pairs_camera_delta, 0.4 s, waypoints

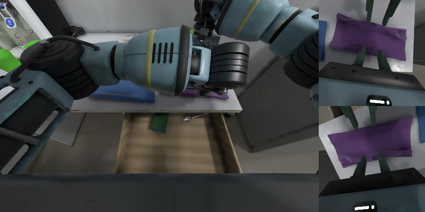R 147 -155 472, -2 77 64, -100 -6 4, 34. L 139 -72 423, 7 -1 100, 99 11 -6, 34. Base. Head 0 57. Camera 500, 0 -54 -84

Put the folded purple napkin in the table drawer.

R: position x=-2 y=+10 z=+16 rotation rx=+0.3 ry=-0.3 rz=-1.2 | L: position x=+3 y=-7 z=+19 rotation rx=+1.0 ry=-2.0 rz=-3.8 | head pan=-0.1 tilt=-0.1
